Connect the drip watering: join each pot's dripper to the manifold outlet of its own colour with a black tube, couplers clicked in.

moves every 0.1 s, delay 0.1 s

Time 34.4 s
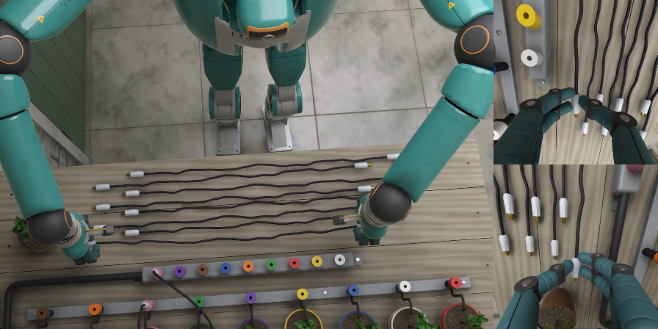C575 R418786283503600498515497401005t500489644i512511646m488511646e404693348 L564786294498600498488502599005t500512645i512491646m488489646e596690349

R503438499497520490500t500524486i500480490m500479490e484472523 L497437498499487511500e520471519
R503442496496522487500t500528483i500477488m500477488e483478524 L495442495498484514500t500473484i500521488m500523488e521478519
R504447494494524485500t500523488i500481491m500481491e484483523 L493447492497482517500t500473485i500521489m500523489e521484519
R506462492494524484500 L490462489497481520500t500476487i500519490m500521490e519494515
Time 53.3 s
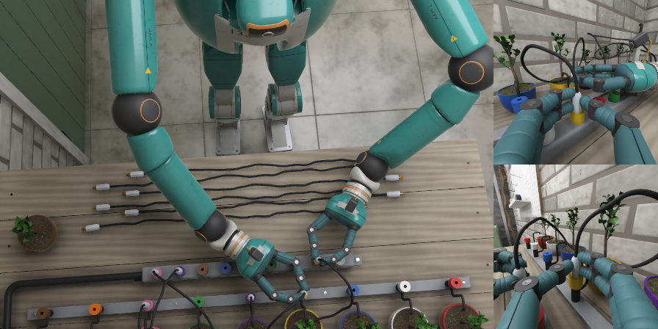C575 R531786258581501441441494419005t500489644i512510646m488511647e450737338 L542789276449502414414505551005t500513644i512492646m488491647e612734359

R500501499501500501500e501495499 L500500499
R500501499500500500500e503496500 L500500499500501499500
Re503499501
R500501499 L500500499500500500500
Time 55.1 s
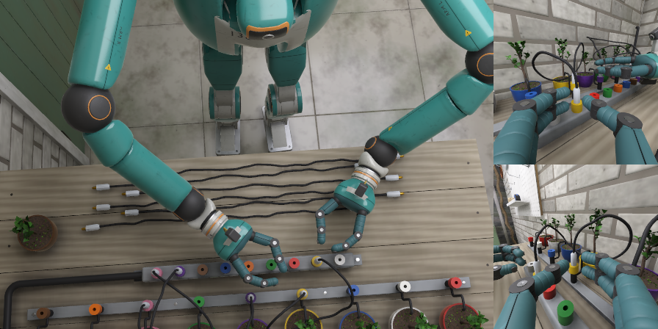C575 R514777269577510437437494422016t500483645i512516646m488516646e426718337 L549786287449508415415505552017t500517645i512484647m488483646e621726364

R461461517514504515500e462428513 L513477520517506490500
R452472516518503518500e468428520 L511473517521508489500
R446480515520501520500e472435525 L509470513522510488500
R444487513521499521500 L508469510522513488500
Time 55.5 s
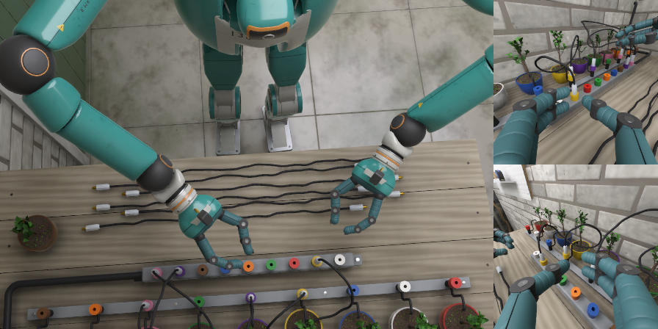C575 R494763276567544440435496424016t500483645i512516646m488516646e411687345 L554775294443540428422502562017t500517645i512484647m488483646e629700370

R443493511519497521500 L510471509521514487500
R443494510516494522500 L515471508519515484500
R441498510512490522500 L521478510516517482500
R438499510509487522500e478500520 L527485511513518480500
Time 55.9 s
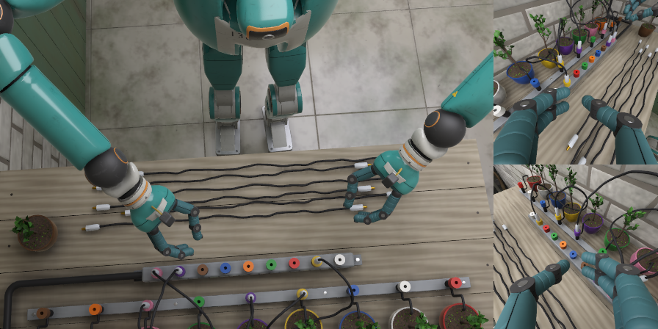C575 R469762282552575459444495418016t500483645i512516646m488516646e399679357 L560763299443569456439499579017t500517645i512484647m488483646e631684377

R437501511507485521500e484498517 L529497512511517478500
R439500511505484519500e488498514 L528508512510517478500
R439506511506483519500e491501509 L522521509510517477500
R441508511506483519500e495501505 L513528505509516476500
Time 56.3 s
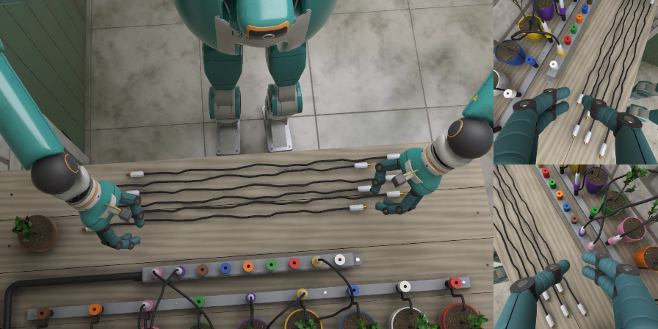C575 R441762288535591477468489406016t500483645i512516646m488516646e393679364 L572766305461590482462502592017t500517645i512484647m488483646e627679374

R443517510507483520500e499504499 L506534502508516476500
R447524509507483520500e503506494 L501533500507516476500
R459541508508483519500e507517484 L500538500506514479500m500501500
R475552503507483517500 L499536499503511485500
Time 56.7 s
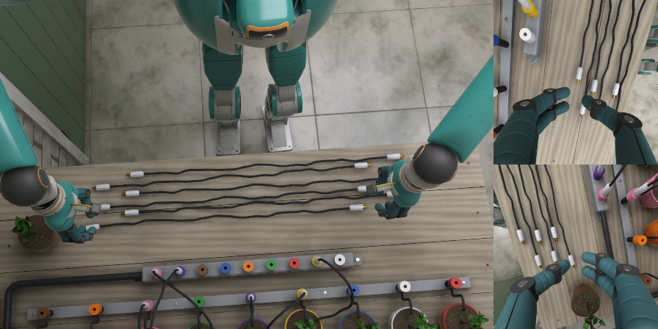C575 R419771292513599492493493401016t500483645i512516646m488516646e392681363 L574780306489599497483501599017t500517645i512484647m488483646e615680363

R489551502505488512500 L500531500502507491500
R498537500502495505500 L500521500
R500521500 L500512500
hold
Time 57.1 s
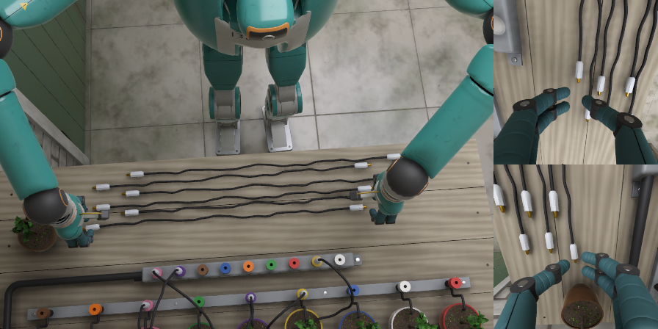C575 R414791293500600499508499400016t500483645i512516646m488516646e397692354 L574792306500600500492500600016t500517645i512484647m488484646e606686354

R500501500499500500500
hold
L499501500
L492503499
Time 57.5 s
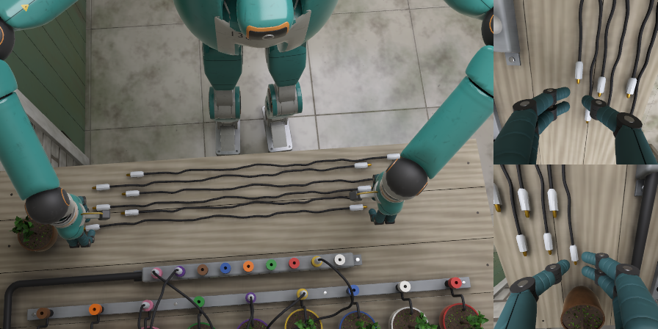C575 R414792293500600499508499400016t500483645i512516646m488516646e397692354 L574792306500600499492501600016t500517645i512484647m488484646e606686354

L483507498
R502507500501497500500 L478510497500499500500
R505515501501493500500 L477511496
R505517501501493500500 L484511497
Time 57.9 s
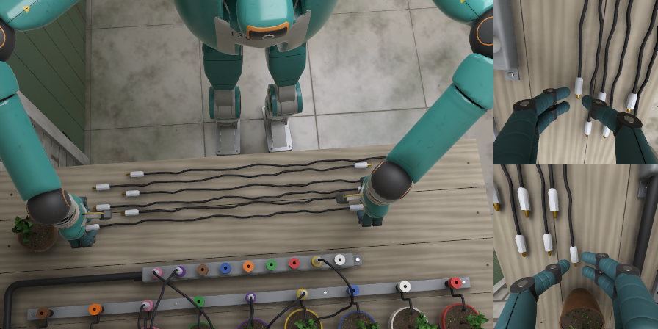C575 R415795293500600500513500401016t500483645i512516646m488516646e398694353 L565796305500600500491500600016t500517645i512484647m488484646e600689350

R502514500 L494511499
R500511500 L500511500
R500510501 L501510502
R500509500 L500508502
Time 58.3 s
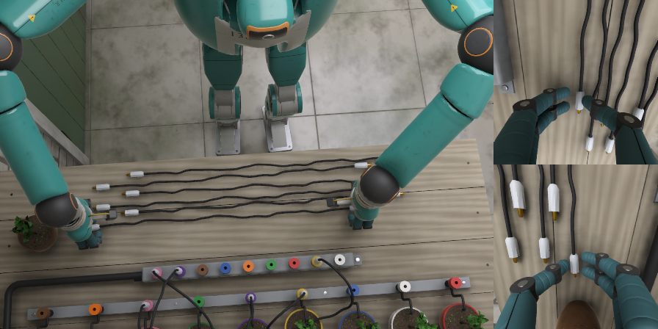C575 R416800293500600500516500401016t500483645i512516646m488516646e399697351 L564800305500600500491500600016t500517645i512484647m488484646e599692349

R500507500 L500507502
R500504500 L500506501t500500501
hold
L500503500
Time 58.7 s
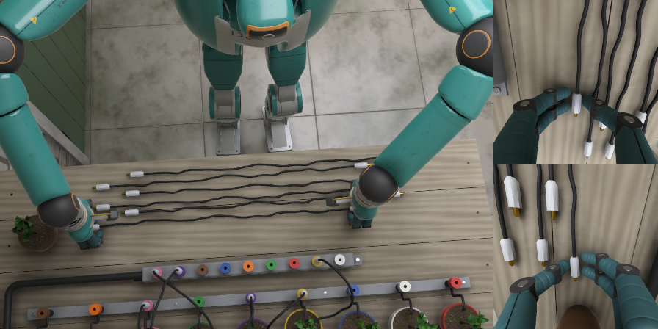C575 R416801293500600500516500401016t500483645i512516646m488516646e399698351 L564802305500600499491501600016t500517645i512484647m488484646e598693349

Le497499499
Rm500500501
hold
Rt500501501m500499501 Lt500498500i500502500m500501500
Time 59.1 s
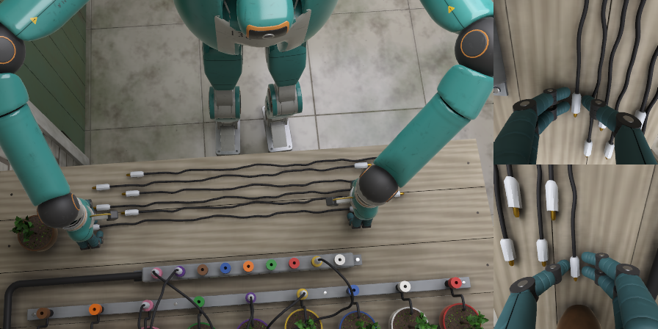C575 R416801293500600500516500401016t500483645i512516646m488515647e399698351 L564802305500600500491500600015t500517645i512484647m488484646e598693349

Rt500504500i500496500m500495500 Lt500495500i500505500m500504500
Rt500505500 L500502499
Rt500506500m500494500 Lt500495500i500505500m500505500
Rt500501500i500496501m500499500 Lt500499500i500505500m500500501
Ri500496501 Lt500498499i500502499m500501499
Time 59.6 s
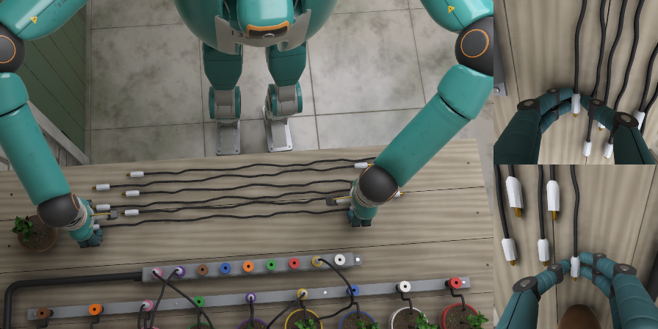C575 R416801294500600500516500401011t500485646i512513646m488512647e399698351 L564802306500600500491500600010t500515646i512489647m488487647e598693349

R500503499i500495500 Lt500484493i500511495m500512495
Rt500512495i500494497m500492497 L500502499t500471484i500520489m500522489
Rt500526487i500485492m500482492 Lt500465478i500526486m500527486
Rt500535478i500476486m500473486 Lt500467479i500526486m500526486
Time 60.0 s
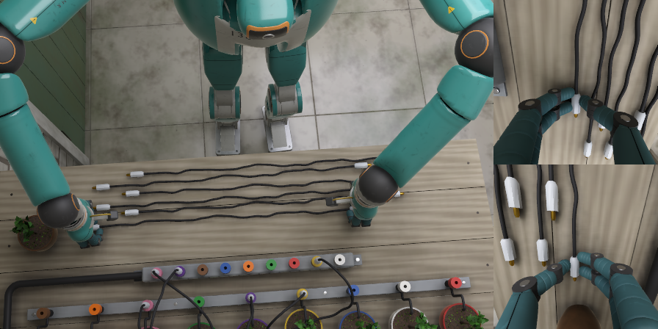C575 R416801293500600500516500401008t500486645i512510646m488511646e399698351 L564802306500600500491500600006t500512645i512490646m488489646e598693349

R500493500t500534478i500475486m500473485e500492501 L500491499
R500479500e498484505 L500477499
R502460500499503499500t500529482i500477488m500475487e493476512 L499459500500498501500t500471482i500523487m500523488
R503445501499507497500t500524487i500481491m500480490e490472517 L497445500500496503500t500476487i500519491m500519491
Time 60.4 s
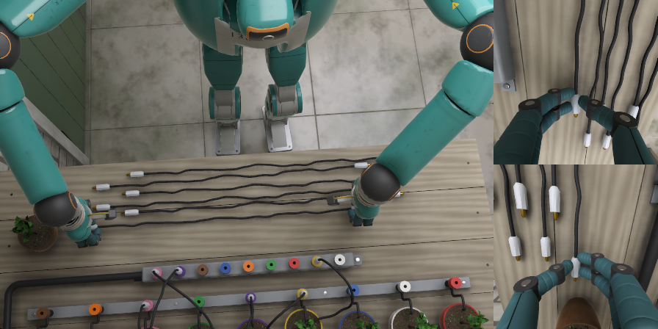C575 R416795293500600499515499401005t500488644i512510646m488511646e399695352 L564795305500600499490501600005t500511644i512490646m488489646e599689349

R502440500500511494500t500523488i500482491m500480491e488473520 L496440500500492506500t500477487i500518491m500518491
R501440498499515492500t500525487i500481491m500479490e488477520 L495440498500489509500
R498443494497519490500t500526486i500480490e487482521 L492442493500486513500t500475485i500520489m500520490
R496444488495522488500t500524487i500482491m500480490e489485519 L487443487499484517500t500472483i500523488m500523488
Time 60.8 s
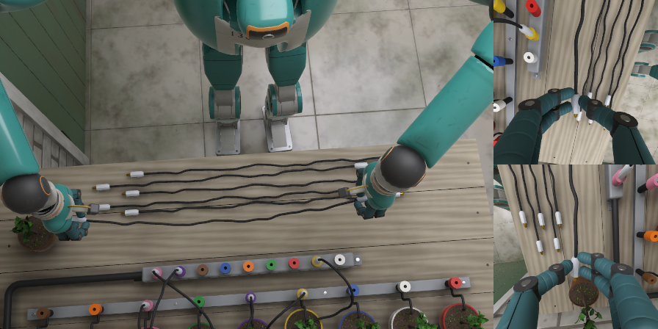C575 R417765292512599494491495400006t500488644i512510646m488511646e392681363 L560765304486599497474499597005t500512644i512490646m488489646e607673360

R493456484495523487500 L481456483498483519500t500474485i500521489m500521490
R491469480495523488500 L474470479497482520500t500477488i500518491m500518492
R490483477494523488500 L470484477497482522500t500476487i500519491m500519491
R492495477493523488500 L467495477495482522500t500477487i500518491
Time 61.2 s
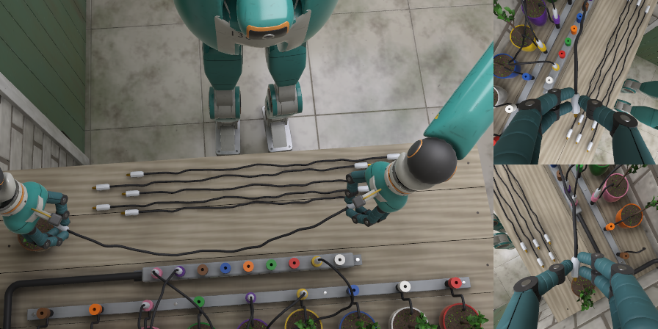C575 R414750283526594479456492410006t500488644i512511646m488511646e389679368 L549750295459590486451491586005t500512644i512490646m488489646e612674363

R495501479492522488500t500525486i500481490m500479490 L465501478493482521500t500475486i500520490m500521490e502512496
R498501481490520487500t500524487i500482491m500480490 L462502480491484521500t500472483i500523488m500523488e499510495
R502501483487518486500 L458502482487485521500t500469480i500526486m500526486e495509493
R505503486485517485500t500526485i500480489m500478489 L456505485485487520500e488507489
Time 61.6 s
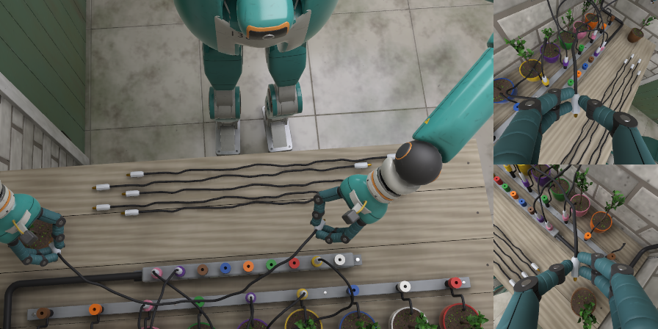C575 R413750274534583456429492430006t500488644i512511646m488511646e385682372 L532750285440570462434483573005t500511644i512490646m488489646e611679360

R508503490483516485500t500528484i500478489m500477488 L457503490484489519500
R509506493482515485500t500526485i500480489m500478489 L459507494483491517500t500469480
R510510493480516487500t500529482i500477488m500475487 L463512496482491513500
R509517492480517489500t500532479i500475486m500473485 L470518496483489510500
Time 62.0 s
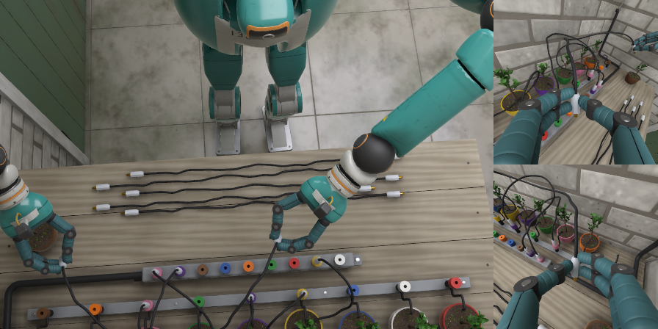C575 R417752269536559428413493451005t500488644i512511646m488511646e380686378 L514752281433541438427483567005t500511644i512490646m488489646e598680353

R509524489479517491500i500474486e499523490 L475525496483486507500
R508530486478517493500e505531478 L480532495483484504500
R506533484479516494500 L485536494483481502500
R507532481479514494500 L489536493483477500500
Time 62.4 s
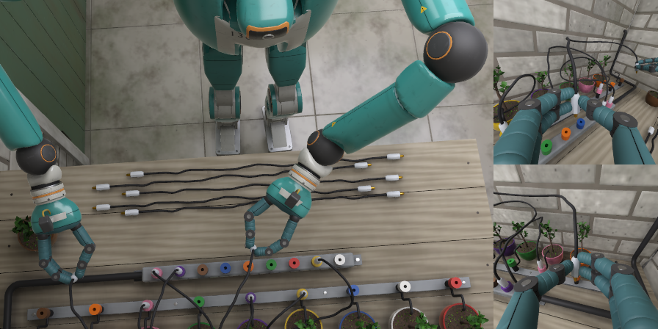C575 R420764263521529407403494477005t500489644i512511646m488511646e383698369 L506765278449519416414493550005t500511644i512490646m488489646e579695343

R504535479480512496500 L492538493484476498500
R503535478480510497500 L494538493486476496500
R502529480485506498500t500529483i500477488m500475487 L497531494491482497500
R502519484t500531480i500475486m500473485 L498521495496492499500
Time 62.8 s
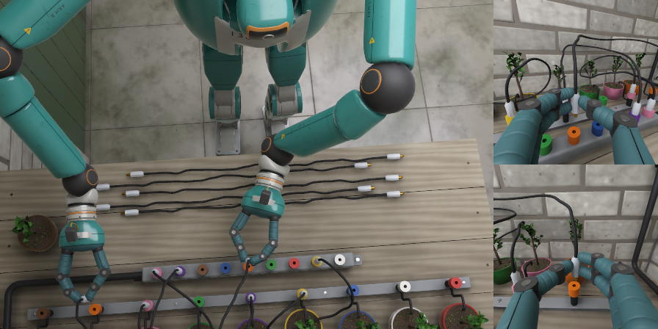C575 R422778254508503400400495492005t500489644i512511646m488511646e393721357 L504781275480503402402504521005t500511644i512490646m488489646e561720343

R501507490498501500500t500529483i500477488m500475487 L500509496t500472483i500523488m500523488
Rt500524487i500481491m500479490 L501504499t500477487i500519490m500519491
Rt500523488i500482491m500480491 Lt500477488i500518491
hold
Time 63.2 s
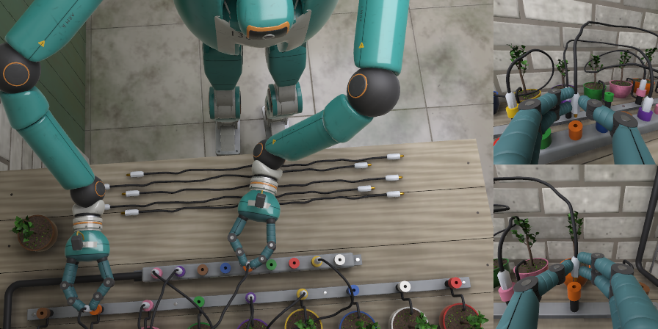C575 R422780252507501400400495493006t500488644i512511646m488511646e396724355 L504783274481501402402504519005t500512644i512490646m488489646e559723344

Lt500477488
R500500499
hold
hold
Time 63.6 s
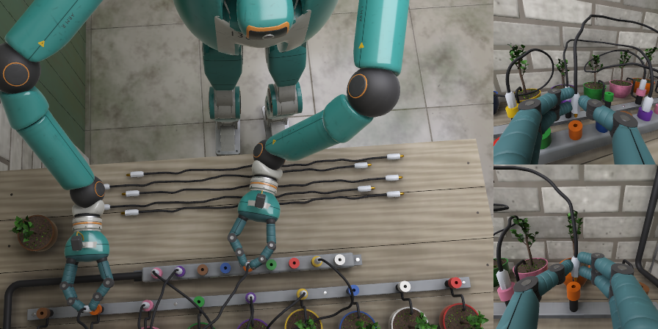C575 R422780251507501400400495493006t500488644i512511646m488511647e396724355 L504783274481502402402504519005t500512644i512490646m488489646e559723344

hold
hold
hold
hold
hold
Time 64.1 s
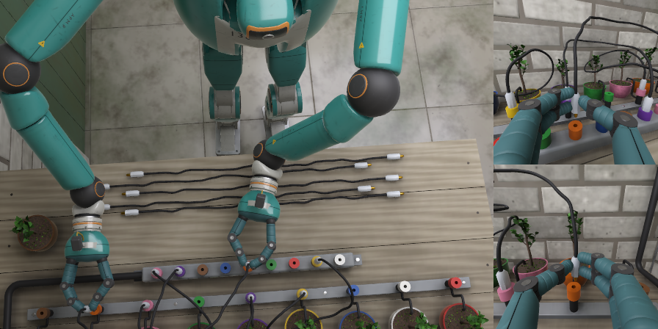C575 R422780251507501400400495493006t500488644i512511646m488511647e396724355 L504783274481502402402504519005t500512644i512490646m488489646e559723344

hold
hold
hold
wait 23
R502503500499499502500
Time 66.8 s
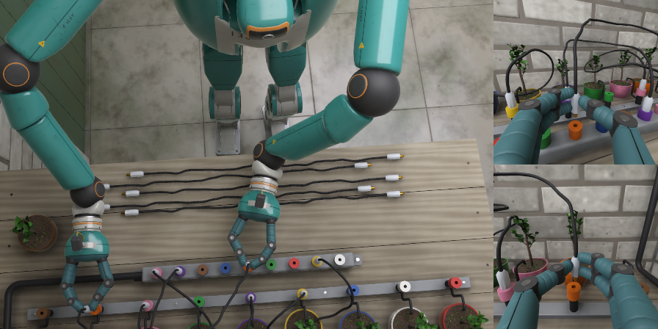C575 R422780251507501400400495493006t500488644i512511646m488511647e396724355 L504783274481502402402504519005t500512644i512490646m488489646e559723344

R503505500499499503500e505502496 L500501500
R503505500 L500506501499500499500
R501503499500500501500 L499511501499500498500
R499506500 L499512501
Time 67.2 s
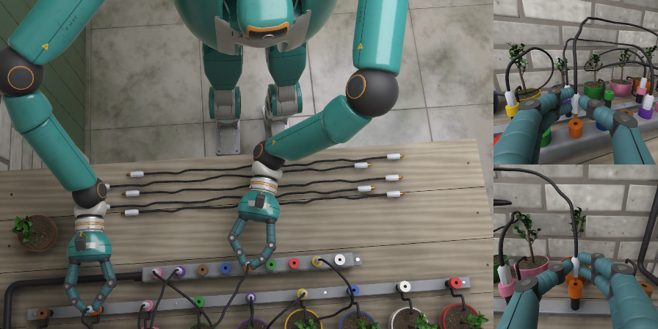C575 R423782251508501400401492492006t500488644i512511646m488511647e397725354 L504785274481501402402506519005t500512644i512490646m488489646e559725344

R500508500 L500510500
R501512500 L500511500e501513503
R500513500 L500514500e504518504
R500509500 L500509500e504513503
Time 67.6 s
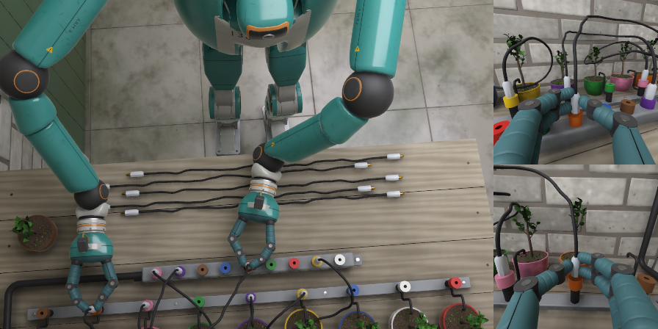C575 R423786251508500400401492492006t500488644i512511646m488511647e399729354 L504789274481500402402506519005t500512644i512490646m488489646e559731346

Rt500527485i500479490m500477489 Lt500474485i500521489m500521490
Rt500529482i500476488m500475487 Lt500471482i500524487m500524488
Rt500532480i500474486m500472485 Lt500468479i500526485m500526486
hold
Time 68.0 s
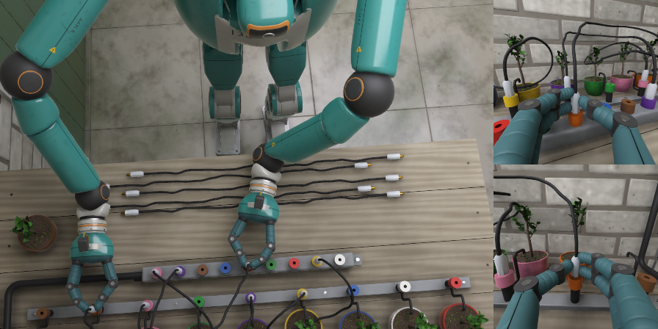C575 R423786251508499400401492492005t500489644i512511646m488511647e400729354 L504789274481499402402506519005t500511644i512490646m488489646e559732346

L500508500t500469480
R499511500503500500500 L500511500504500499500
R499515500505500500500 L500515500505500499500
R500518500 L500517500505500499500
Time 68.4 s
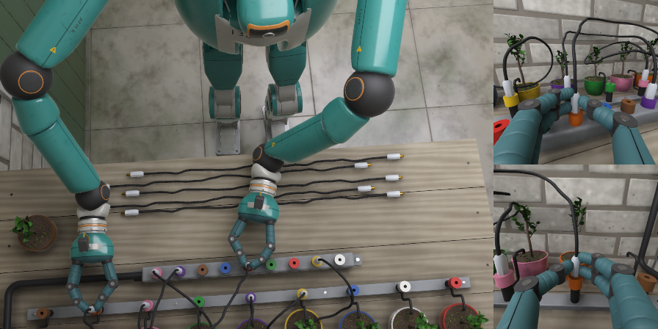C575 R423786251507500400401492493005t500489644i512511646m488511647e400730354 L504790274482500402402506518005t500511644i512490646m488489646e559732346

R500519500505500500500 L500519500505500499500
hold
hold
R500514500503499500500 L500513500504501499500
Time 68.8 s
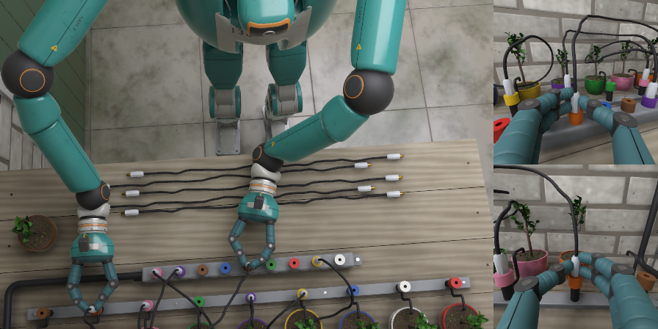C575 R423786251507500400401492493005t500489644i512511646m488511647e400730354 L504790274482501402402506518005t500511644i512489646m488489646e559732346

R500509500502499500500 L500508500503501499500
R500505500 L499504500501500499500
R500502500502500500500 L499502500
R500501500501500500500 L499501499501500500500
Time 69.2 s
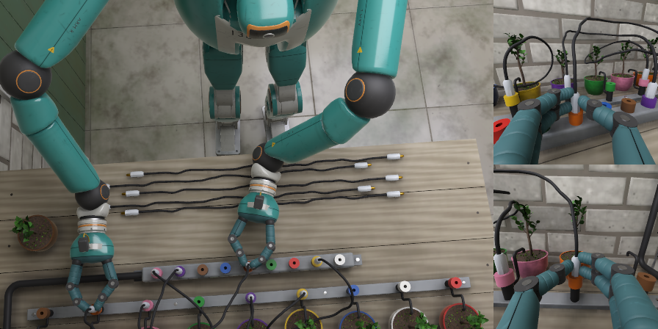C575 R423786251507500400401491493005t500489644i512511646m488511647e399729354 L504790274482501402402507518005t500511644i512490646m488489646e560731345

L500501499
hold
hold
Rt500529482i500476487m500475486 Lt500472483i500524488m500524488
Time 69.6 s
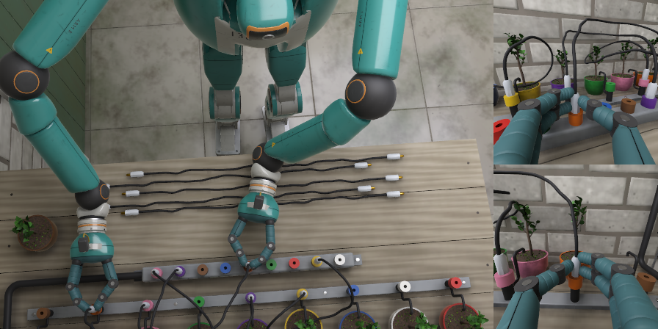C575 R423786251508501400401491492005t500489644i512511646m488511647e398729354 L504790274482501402402506518005t500511644i512490646m488489646e560731345

R500503500t500516492i500487494m500486493 L500503500t500484492i500512494m500513494
R500503501t500500499i500500499m500500499 Lt500500499i500499499m500500499
R499503502500500500500t500494501i500505500m500505500 L500502502t500506502i500494501m500496501
R499502506t500494501i500505500 L501502508t500506502i500494501m500496501
R499501511t500495501i500505500m500504500e496496502 L503499517501501500500t500506502i500495501m500496501
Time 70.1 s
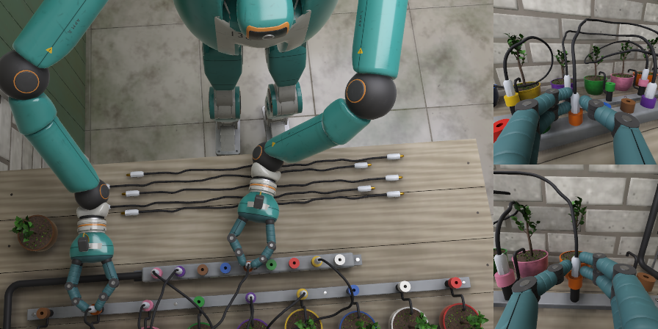C575 R423786252508500400401491492013t500484645i512515646m488515646e398728355 L504789276482501402402506518013t500516645i512485647m488485647e560731345

R498500521t500498501i500502500m500502500e490491506 L506492531506503501500t500502500i500498500m500498500
R498497530501500501500e484488511 L509484542511504503500
R498493531506498508500i500499500m500499500 L510475539516508504500i500501500
R498488527511496516500t500501500 L509465529521513505500t500499500m500501500
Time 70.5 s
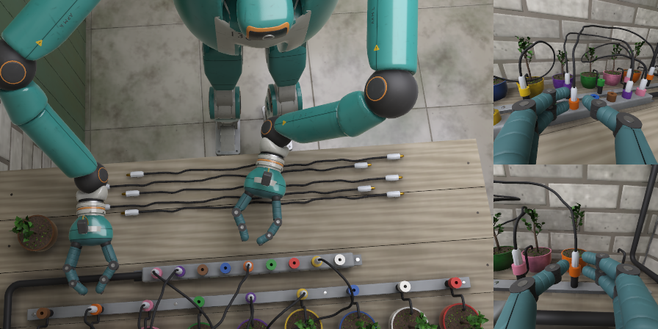C575 R422783263508504400401487491017t500482646i512517646m488517647e391721359 L507782291474515405403500526017t500518645i512483647m488484647e571717342

R498483522514493519500 L513462520522515505500
R498481518516489520500 L520465515521516506500
R498480515516486519500 L528473512518516505500
R499478513516483516500 L534480510515516504500
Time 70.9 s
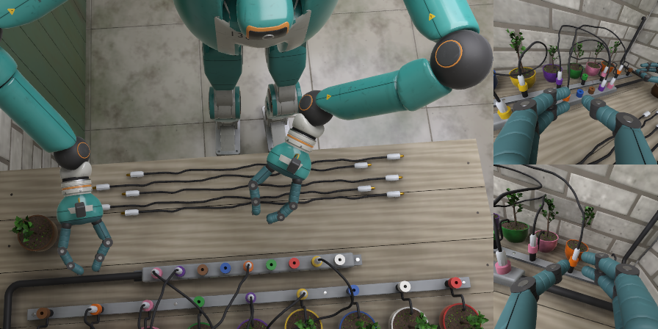C575 R421775272518530406412462471016t500483646i512516646m488516647e383702368 L515767299452539421413482545016t500517646i512484647m488484647e595690348

R500480510517481513500 L534488509513514502500
R500482509518480510500 L532493507510512499500
R500484509520480509500 L532495505507512497500
R502486511521481508500 L532497505506512496500
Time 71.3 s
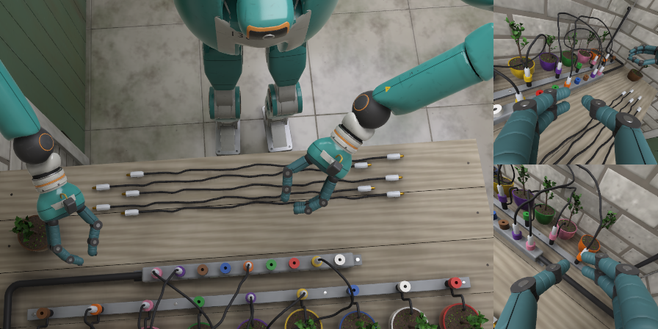C575 R421767277535557426432461438016t500483646i512516646m488516646e379690377 L529763302438549439423474558015t500517646i512484647m488484647e615683361

R505487514521482508500 L534498505506511494500
R506490517522482509500 L535499505505511492500
R509493520521482511500 L538499506504513489500
R511497523520483512500 L542500507504515487500
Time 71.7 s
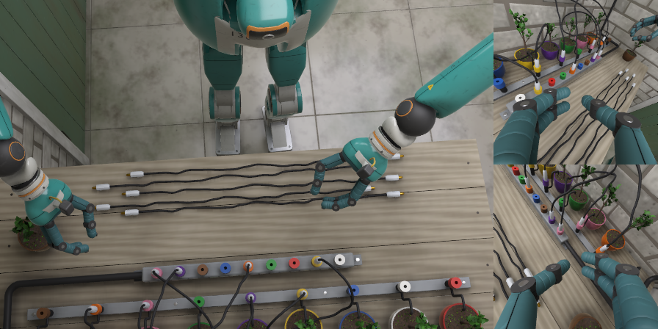C575 R424762285541581458458477412016t500483646i512516646m488516647e382685376 L545762305435561455431478569015t500517646i512484647m488484647e627683373

R512501526518484514500 L547500508504517484500
R514505528516484515500 L551502509503518481500
R512511525512486515500 L549503509502518479500e503491510
R510519520509488514500e515493483 L546505509503518477500e497487503
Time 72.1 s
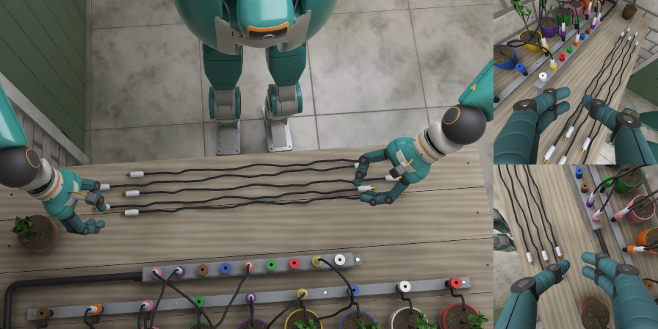C575 R429764297528595487483492402016t500483646i512516646m488516647e387682369 L567762309444579473448492585015t500517646i512484647m488484647e633681382

R507525514506490513500 L544509508504517476500e493488497
R505528509504491513500 L542514507504516476500e492492493
R504528505503491512500 L535521506505515476500e490498486
R503529503502492510500 L527531505506515476500e486504478
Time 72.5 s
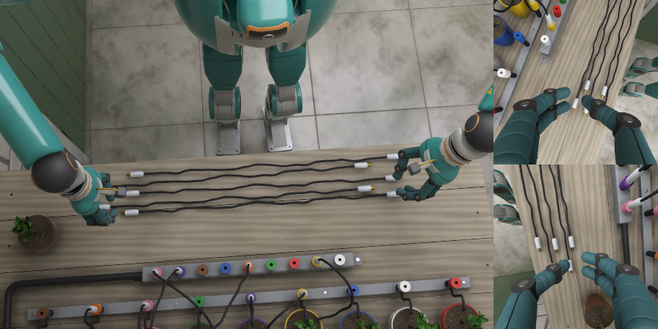C575 R431776302510599497499497400016t500483646i512516646m488516647e394681361 L585769313471595489470502595015t500517646i512484647m488484647e630678379

R501530500501493508500 L518540503506516477500
R500531500501495506500 L509545500505516479500e478515467
R500530501501497504500 L503544501503511486500e484521473
R500521500 L500533500501504495500
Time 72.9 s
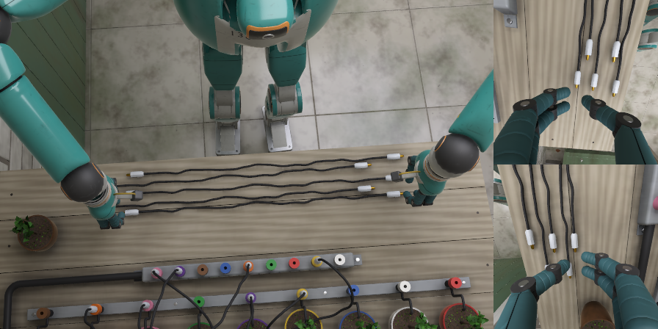C575 R431789302500600499507499400016t500483646i512516646m488516647e400686353 L591788314499600499492500600015t500517646i512484647m488484647e622685367

R501510500 L500518500
L500508501
hold
R499501500
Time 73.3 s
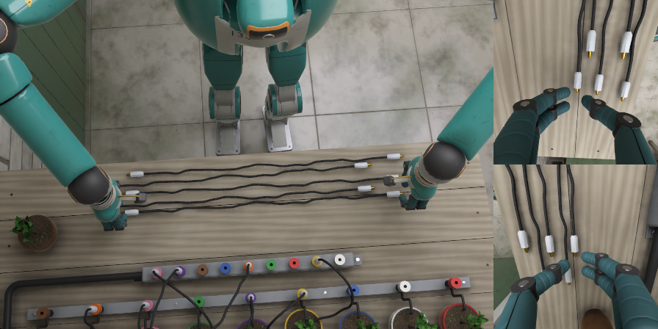C575 R432792302500600499507499400016t500483646i512516646m488516647e400687353 L591792314500600499492501600015t500517646i512484647m488484647e621687365

hold
hold
R492512493
R486523487501500500500
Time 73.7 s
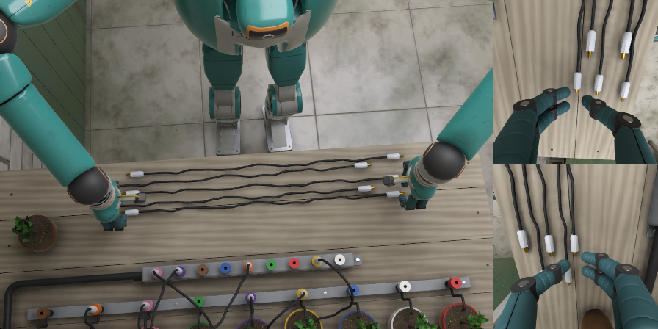C575 R430794300500600499507499400016t500483646i512516646m488516647e401689352 L591792314499600499492501600015t500517646i512484647m488484647e621687365

R490523491
R497516497
R500509501
R500503504 L498501501
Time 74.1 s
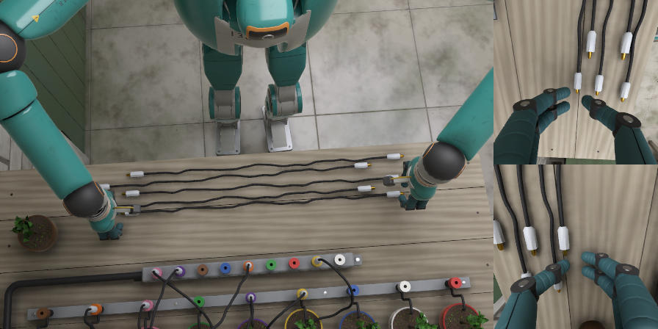C575 R428801298500600500507500400016t500483646i512516646m488516646e402694350 L591792314499600499492501600015t500517646i512484647m488484647e621687365

R500502507 L489509499500500499500
R500501509t500499500 L481516498
R507501507t500498500 L486516499
R514501503e507497495 L495512499
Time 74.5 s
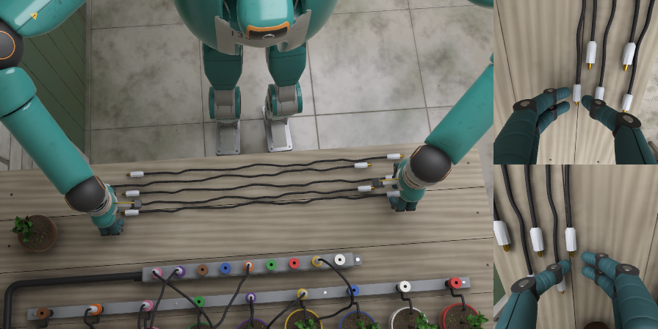C575 R429801301500600499507499400015t500484645i512516646m488515646e401694351 L586797314500600500492500600015t500517646i512484647m488484647e618690361

R518501501m500501500e510497493 L500510500
R519501501e510499493 L501509500
R517502501t500499501e508499494 L500508499
R514502501m500501501e507500495 L499506500
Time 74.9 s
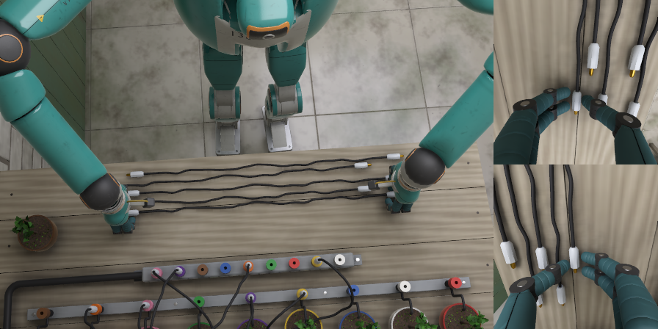C575 R436801302500600499507499400016t500483645i512516646m488516646e405693348 L586801313500600499492501600015t500517646i512484647m488484647e617693360

R508502501i500501501e504501497 L500504501
Rt500498501e502501499
Lt500501500
hold
Rt500503500i500496500m500496500 Lt500496500i500504500m500505500
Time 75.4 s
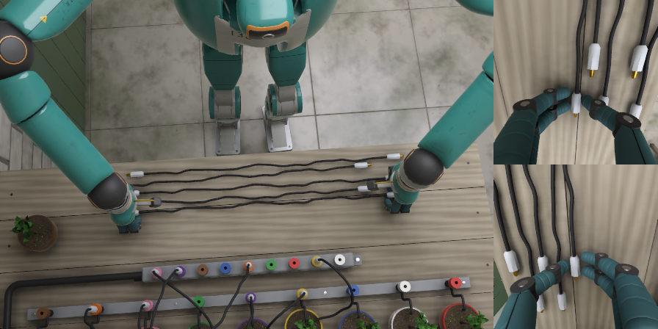C575 R438801302500600499507499400016t500483645i512516647m488516647e406693347 L586802314500600499492501600015t500516645i512484647m488484647e617693360

Rt500505500i500495500m500495500 Li500505500
Ri500495500m500495500 Lm500505500
R501502500t500505500i500495500m500495500 Lt500501500i500505500m500501500
Rt500506497i500495498m500495498 Lt500501500i500505500
